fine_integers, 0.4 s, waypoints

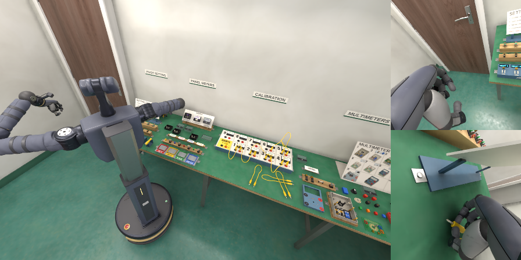R 510 -544 1, 30 -17 -94, 50 87 0, 0, tips 18 36 105, 19 56 107, 6 45 63, -10 43 56, -22 42 51. L 469 246 371, -8 -19 -98, -93 38 0, 11, tips 17 -28 106, 17 -65 107, 6 -43 74, -10 -40 66, -21 -39 60. Base. Camera -850 78 1040, 60 -48 -64, -60 -80 3
50999,-54393,64,7204,27082,-1244,0,1802,3631,10473,1865,5628,10730,610,4474,6260,-1001,4323,5588,-2180,4197,5108,46889,24576,37114,16542,-24589,1733,1137,1712,-2793,10620,1746,-6530,10748,645,-4331,7409,-981,-4009,6608,-2131,-3897,5962,0,0,0

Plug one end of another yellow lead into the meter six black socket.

45740,-57423,621,7206,27054,-1246,0,1919,4223,10280,2069,4727,10132,610,4574,6160,-1013,4351,5565,-2180,4198,5008,46821,24575,37149,16656,-24535,1747,1151,1704,-2726,10636,1674,-6573,10781,561,-4333,7429,-986,-4016,6681,-2059,-3899,5987,0,0,-7
